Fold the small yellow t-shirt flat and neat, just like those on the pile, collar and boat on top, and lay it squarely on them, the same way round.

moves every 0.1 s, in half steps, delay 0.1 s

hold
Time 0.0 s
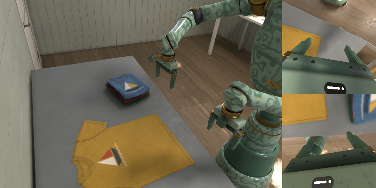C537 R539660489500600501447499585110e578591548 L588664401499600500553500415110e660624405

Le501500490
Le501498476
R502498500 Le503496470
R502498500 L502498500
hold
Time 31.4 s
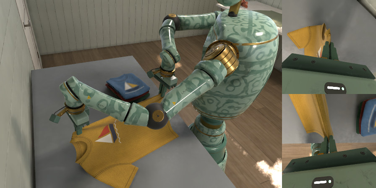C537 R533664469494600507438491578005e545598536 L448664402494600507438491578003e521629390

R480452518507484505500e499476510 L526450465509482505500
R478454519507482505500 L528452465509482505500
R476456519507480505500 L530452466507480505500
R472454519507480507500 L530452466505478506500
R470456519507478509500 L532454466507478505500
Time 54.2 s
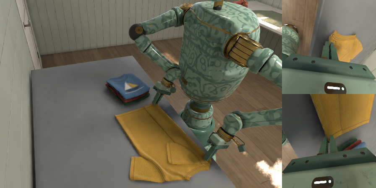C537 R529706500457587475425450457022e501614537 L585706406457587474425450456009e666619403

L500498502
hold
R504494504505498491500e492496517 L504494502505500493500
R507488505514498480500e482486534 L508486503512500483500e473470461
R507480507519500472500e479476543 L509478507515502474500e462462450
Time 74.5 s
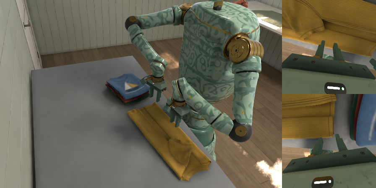C537 R529696498499600501436499576042e495609553 L550692448500600499447501585028e606655403

R504504500498524500500 L468502520e463502510
R504502500498520500500 L474502517e468496504
R504500502500514500500 L481502510
R502500502500508500500 L489500507
hold
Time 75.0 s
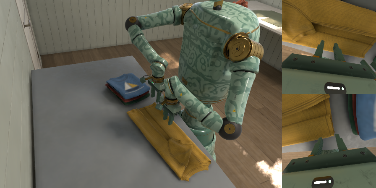C537 R530696498500600500450500587042e495610553 L543693452501600500448500586031e597656406

hold
hold
L491500505
L479502512500500500503
L466504522
L455506527
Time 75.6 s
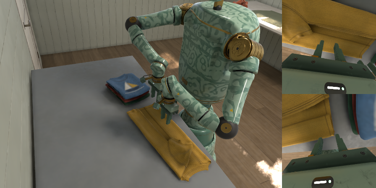C537 R530696498500600500451500587042e495610553 L540694454501600500448500586034e594656408

L443506532500502502500
L438506537500502502503e447512550
L436508539e448510554
L434508540500502502500e448506556
L434506540e450502556
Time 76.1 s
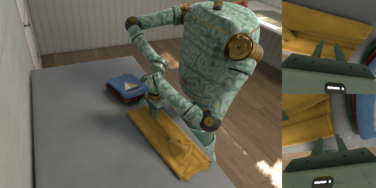C537 R530696498500600500451500587042e495610553 L522696464501600500449500586037e578659421

L434506540500502502503e450498556
L434506538e452494556
L436506537
L441506535
L449506530
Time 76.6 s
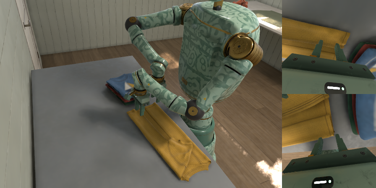C537 R530696498500600500451500587042e495610553 L505698474501600500450501587040e565657436

L460502523500502502500
L472500515500502502503
L487500508
L496500502
hold
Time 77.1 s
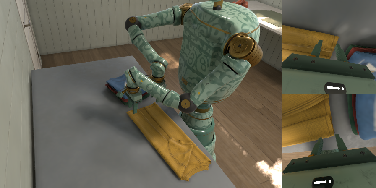C537 R530696498500600500451500587042e495610553 L499699478500600500451500587043e560654441

hold
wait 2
R504514496 L502510500
R505528493500502500500 L502520502
R505534493 L500524502500502502500
R505532491500502498500 L500524502
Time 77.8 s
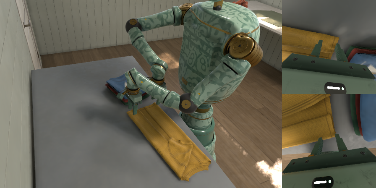C537 R531701497500600500452500587042e496614551 L499702478500600500451500587043e561655441

R505532491 L502524502500502500500
R505530493500502500500 L502524502
R504520496 L500514502
L500504500500500500497
L500498500500500502496
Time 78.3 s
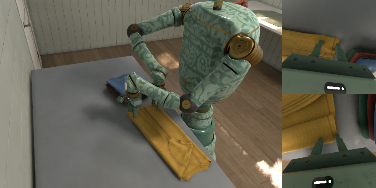C537 R532707496500600500453500588042e498618550 L499707478500600500452500588043e562655442

hold
L502500500500500500503
hold
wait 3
R500500500 L500500500
R500504500 L500504500
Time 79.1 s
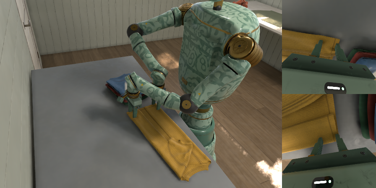C537 R532707496500600500453500588042e498618550 L499707478499600500452500588042e562655442

R502506500 L500506500
R502506500 L502506500
R500504500 L502506500
R500504500 L500506500
R500506500 L500508500
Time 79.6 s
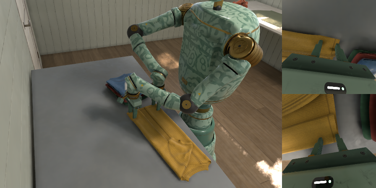C537 R532709496500600500453500588042e498619550 L499708478499600500452500588042e562656442

R500506500
R500506500
hold
L502504500
R500504500500500500495 L502504500500500500495
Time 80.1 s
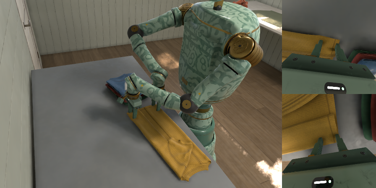C537 R532710496500600500453500588042e499620550 L499709478499600500452500588042e562656442

L502506498
R502504498500500500496 L504506498500500500492
R504504496 L504506496
R504504496498500498495 L503506494498500498497
R504504496 L505506493
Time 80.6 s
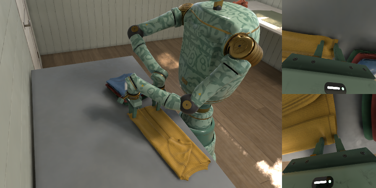C537 R532710495500600500453500588029e499620549 L499709478499600500452499588029e562656441

R504504496500500500496 L505506493500500498495
R503506494500500500500
R503504494500500500496 L503506494500500500496
R504504496 L503506494
R504504496498500498495 L505506493498500500496
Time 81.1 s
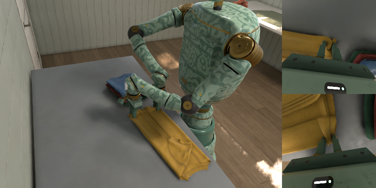C537 R533710494500600501453499588022e499620548 L499709477499600500452499588021e563656441

R504504496 L505506493
R504504496500500500496 L505506493500500498495
R503504494 L505506493500500498500
R503504494500500500496 L503506492500500500497
R504504496 L503506492
